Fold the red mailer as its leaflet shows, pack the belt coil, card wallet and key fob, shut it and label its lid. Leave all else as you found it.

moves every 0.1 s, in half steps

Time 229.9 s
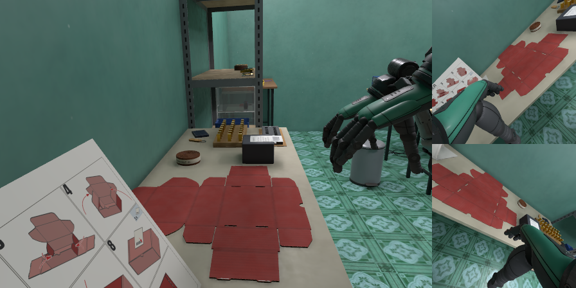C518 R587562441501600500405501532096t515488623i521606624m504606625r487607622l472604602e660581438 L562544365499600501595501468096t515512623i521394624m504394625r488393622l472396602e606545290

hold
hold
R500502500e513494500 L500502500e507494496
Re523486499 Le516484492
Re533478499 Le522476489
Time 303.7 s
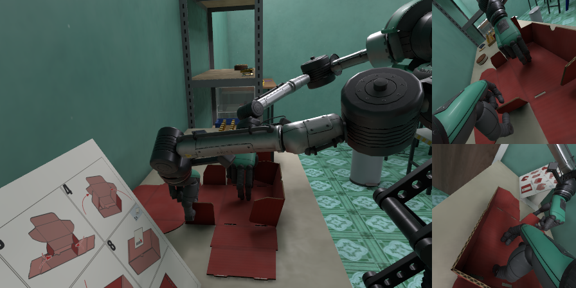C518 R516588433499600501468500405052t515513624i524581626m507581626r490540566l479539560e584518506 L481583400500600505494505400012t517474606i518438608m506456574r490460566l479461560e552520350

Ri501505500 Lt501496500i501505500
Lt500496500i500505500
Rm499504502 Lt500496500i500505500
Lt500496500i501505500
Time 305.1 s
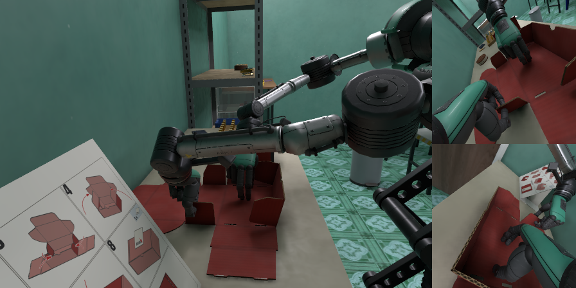C518 R516588433499600501468500405052t515513624i524581625m506580625r490540566l479539560e584518506 L480583400498600505493505400000t518465606i519450607m507455571r490460562l479461556e553521348

L509492498503500523500t501492497i501507497m500500497r500500497l500500498
Ri501504501 L513490497505500532500t501491496i502508496m500500497r500500497l500500498e534530405
L516490497505500535500t501490495i501508495m500500497l500500498
L519492498505502535500t501489494i500508494m500500497r500499498l500499498
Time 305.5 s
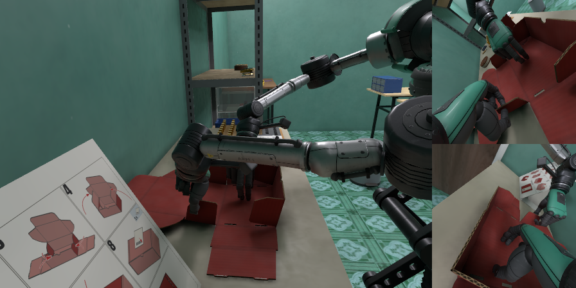C518 R516588433499600501468501405052t515513624i524581625m506581625r490540566l479539560e584517506 L482581399476597508492506401000t517465607i519450608m507455568r490460559l479460553e559527329

L522492498507502531500i502509493m500500497r500499498
Rm499504502 L524492498506500526500m500500497l500499499
Rm499503502 L529492497504500520500t502487494i502511493r499499499l500499499
Ri499504500 L533492496503500513500
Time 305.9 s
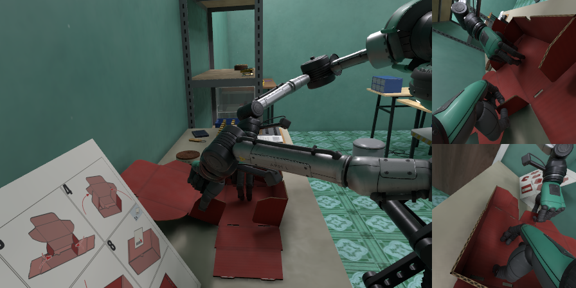C518 R516588433500600500468500405053t515513624i525581625m506582625r490540566l479539560e584518506 L486578399459590512490508401000t517464606i520450608m507454564r490459557l478459552e567530317

Rm499502502 L535498495502500509500
Ri498504500 L536504494500500510500t503488493i503511491m500500499r500498499
Rm499501502 L537512495500500510500
Ri498502501 L537518495502500509500
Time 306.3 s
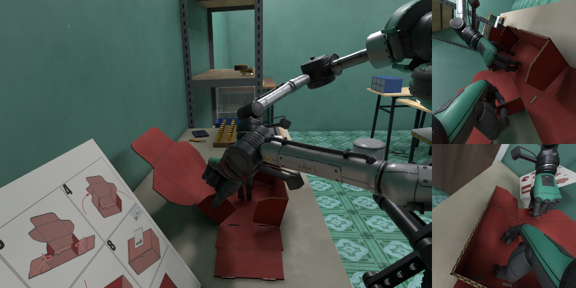C518 R516588433499600501468500405054t515513624i524582625m506582625r490540566l479539560e584518506 L494576398449585513490509401000t516463607i519450608m507454563r490457556l478459551e573531310

L535524495502500509500
Rm500501502 L530528496501500507500
Ri499501500 L523530494499500506500
Rm500500502 L515530496499500506500
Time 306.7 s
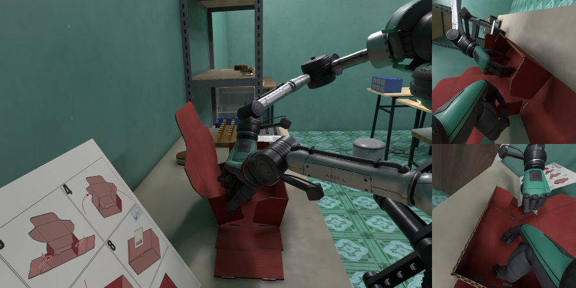C518 R516588433499600500468500405054t515513624i524582626m506582626r490540566l479539560e584518506 L501579397443581515489510401000t516463606i519449608m507454563r490457556l478459551e578532304

Ri499500500 L506524498
hold
hold
Ri499499500m501500501
R501522507t500503500i500498500m501497501 L493516498t504486493i503514490m500501500
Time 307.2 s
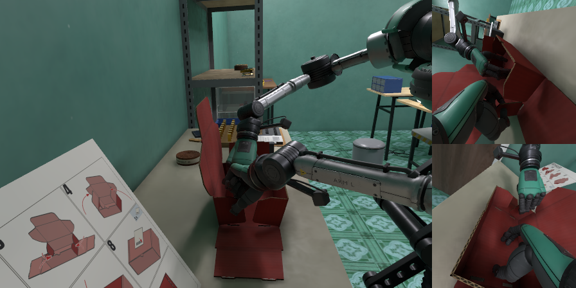C518 R516588433499600501468500405053t515513624i524582626m506581625r490540566l479539560e584518506 L503580397442580515489510401000t516463606i519449608m507454563r490457556l478459551e579532304

R504494505t500505500i500495500m501495500 Lt505479488i505520484r500500501
R507460502507498496500m500495500 L495518497t506476484i506522480
R505420496t500504500i500495500m500495499e496456514 L497520497
R506400495503498497500t500504500l500500499e494450515 Lr500500499
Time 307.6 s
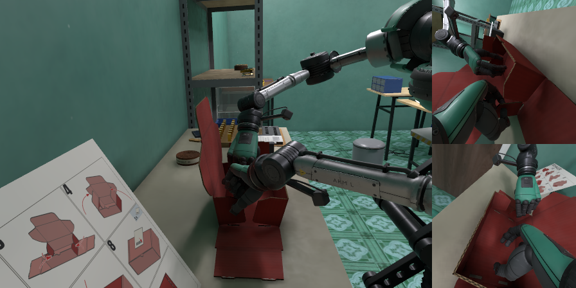C518 R517582433500600503469503405044t515518624i524577626m506577626r490540566l479539560e584513508 L502580397442580515489510401000t516463606i519449608m507455563r490457557l478459551e580532303

R509398492t501514498i499493499m500492498r500500497l500500498e499454514
R509402498499496498500t500501500i500498500m500499500r500500499l501500500e503462513
R506408521494494499500t499497501i500501500r500500501e517468524
R508426548490494500500t499493501l500500501e532478536
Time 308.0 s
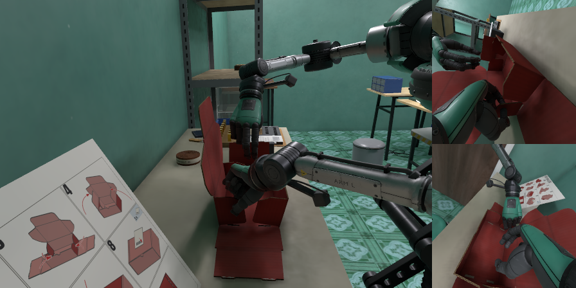C518 R520558434500600502471502404035t515523624i523573625m506573625r490540565l479539559e585504512 L503580397442580515489510401000t516463606i519449608m507455563r490457556l478459551e580532303

R510458575484492503500
R507488597480492504500
R507508606478492502500
R507514606478492502500
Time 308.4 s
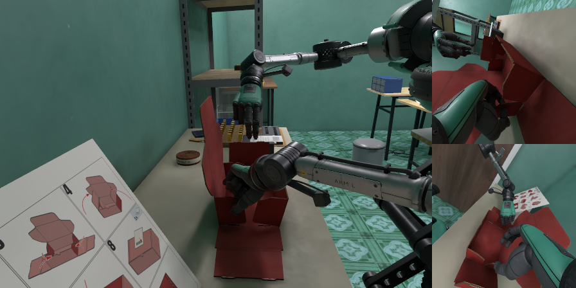C518 R522552452497599489477489403040t515519624i523575625m506574625r490540566l478539560e598505522 L503580397442580515489510401000t516463606i519449608m507455563r490457556l478459551e580532303

R505514604478490502500
R505514604480490504500e538504518
R505514597481492502500
R503512583484494503500
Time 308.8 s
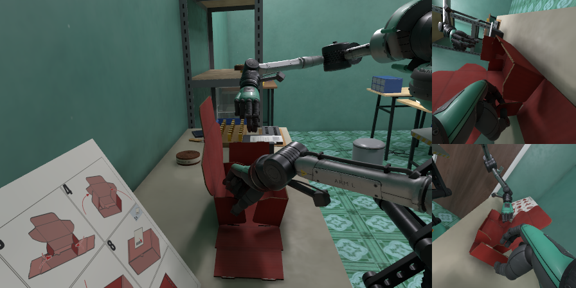C518 R524554474495596473484473405040t515519624i523575625m506574625r490540566l478539560e607507526 L503580397442580515489510401000t516463606i519449608m507455563r490457556l478459551e580532303

R501508548491496502500
hold
hold
hold
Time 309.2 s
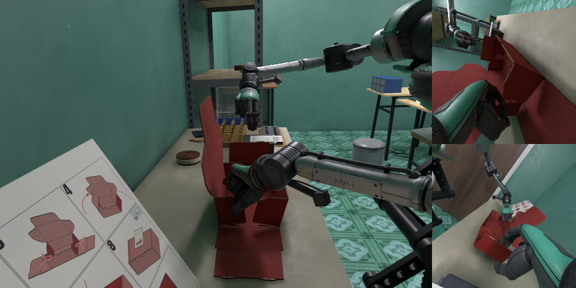C518 R525555480495595469486469406040t515519624i523575625m506574625r490540566l478539560e609508527 L503580397442580515489510401000t516463606i519449608m507455563r490457556l478459551e580532303

hold
hold
R494504499
hold
R494504499
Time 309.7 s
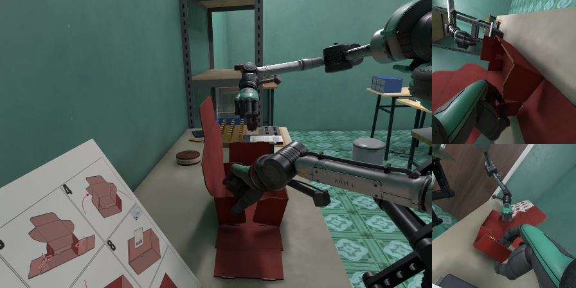C518 R525556479495595470486469406040t515519624i523575625m506574625r490540566l478539560e608508526 L503580397442580515489510401000t516463606i519449608m507455563r490457556l478459551e580532303

hold
hold
R497532497506500498500 Lt507476485i506523479
R498564494510500497500
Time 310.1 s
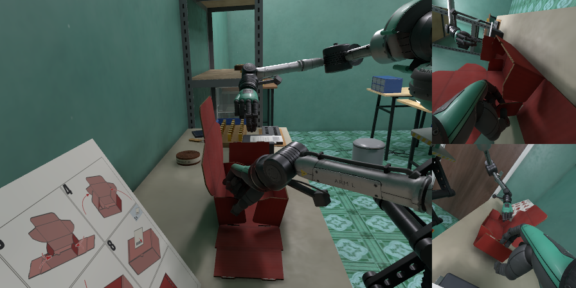C518 R524556479495595470486470406040t515519624i523575625m506574625r490540566l478539560e608509526 L503580397442580515489510401000t516463606i519449608m507455563r490457556l478459551e580532303

R495576488502500499500
R493570482488500502500
R494546464484500503500e490524488
R492520449481500502500e491518489
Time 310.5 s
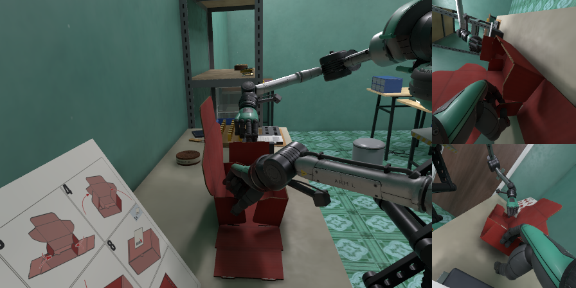C518 R524571476496595468486468406040t515519624i523575625m506574625r490540566l478539560e605514523 L503580397442580515489510401000t516463606i519449608m507455563r490457556l478459551e580532303

R493504451474500503500e494522489
R494502461467500504500
R493500467464500506500e500542482 L496524498
R493500467464500506500e504554476 L499530498
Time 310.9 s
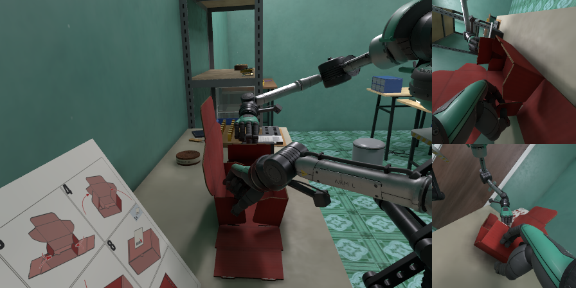C518 R523571464492584447488446417040t515519624i523574625m506574625r490540566l478539560e604521520 L503580397442580515489510401000t516463606i519449608m507455563r490457556l478459551e580532303

R493498457468500503500e503556472 L500534497t505476484i505522481
R491496445476500502500e499552470 L500530497
R490498444481500502500i501500500e497544468 L505526496
R491504448488500502500e497538471 L509526495
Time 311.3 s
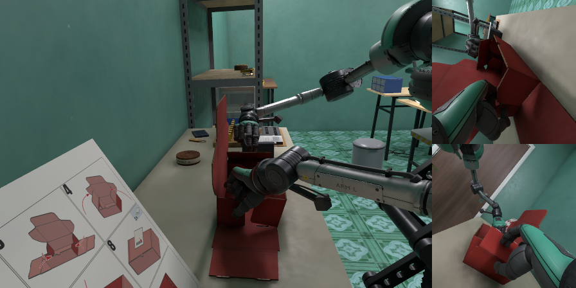C518 R521570453490572431490430429040t515519624i524574625m506574625r490540566l478539560e604532514 L503582397441580515489510401000t516463606i519450608m507455563r490457556l478459551e580533303

R493506457502502499500e496518485 L509526495
R494504464516500497500m500501501
R495504475527500498500
R498508481535500495500t500504500i499500500 L507524496497502497500
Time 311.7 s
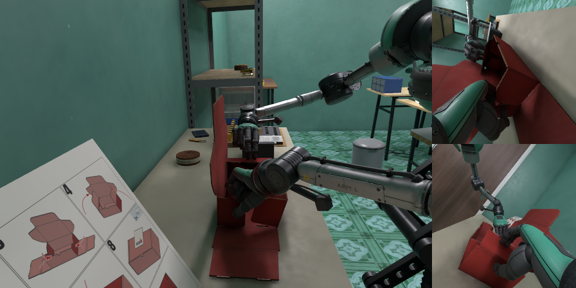C518 R520571447490576436489435425043t515516625i524574625m506574625r490540566l478539560e603532513 L504582397441580515489510401000t515463606i519450608m507455562r490457556l478459551e581533303

R497510484537500495500
R497512484537500495500t500505500 L506524498
R500514487537498495500
R500516490539496494500
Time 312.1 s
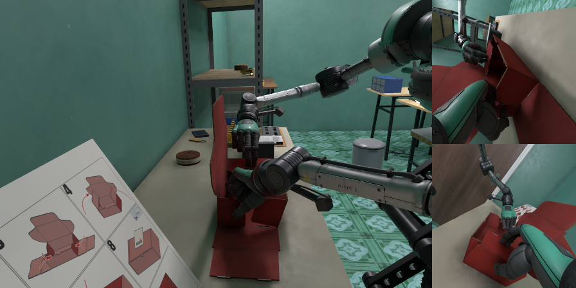C518 R520573445494592460487460409042t515517625i523574625m506575625r490540566l478539560e599527515 L504582396442580515488510401000t515463606i519450608m507455562r490457556l478459551e581532303

R500522490539496494500t501505499e469470494
R501528492536496494500
R503530497525496495500t500504499m500498501
R500516500i501499500
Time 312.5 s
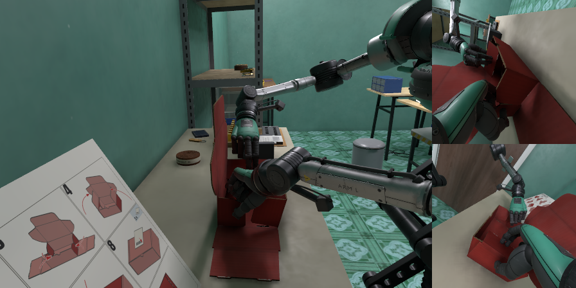C518 R520575443497598481489480403040t515521624i523575625m506576625r490540566l478539560e594522513 L504582396442580515488510401000t515463606i519450608m507455562r490457556l478459551e581532303

Rt500501500m500497501
hold
R501512504506500498500t500507499i500496499m500496499r500500499
R501514504513500497500r500500498l501500499
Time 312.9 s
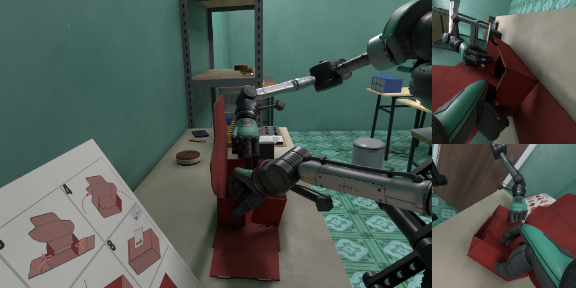C518 R520575443497598481489481402040t515521624i524575625m506576626r490540566l478539560e594522513 L504582396442580515488510401000t515463606i519450608m507455562r490457556l478459551e581532303

R501518504520498496500t500506499l501500498
R501518504523496497500r500501498
R502522506526494497500i499496500
R504526507527494498500l500500499
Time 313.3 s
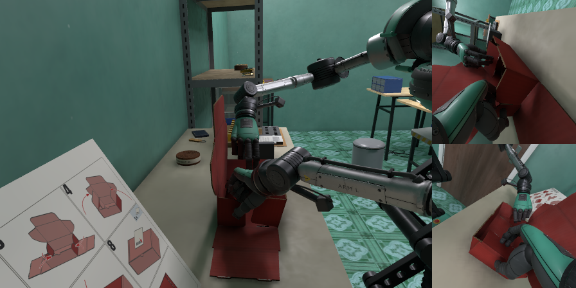C518 R520575443499600494491494401038t516522624i524575625m506576625r490541564l479539558e590519512 L504582396442580515488510401000t515463606i519450608m507455562r490457556l478459551e581532303

R505528509529496497500
R502520509526496497500
R502524509526496497500
R502524512
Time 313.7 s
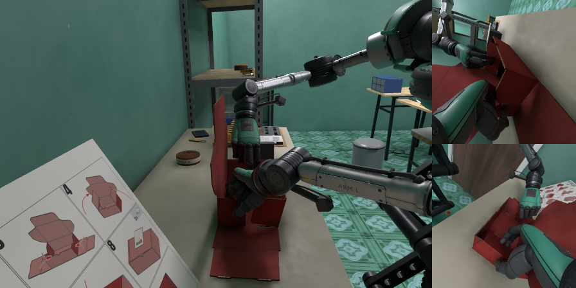C518 R520576443500600507494507400036t516524624i523575625m506575624r490541564l479539557e587517509 L504582396442580515488510401000t515463606i519450608m507455562r490457556l478459551e581532303

R501526514512498498500
R503526516
R503526516506500498500
R504526520493500498500
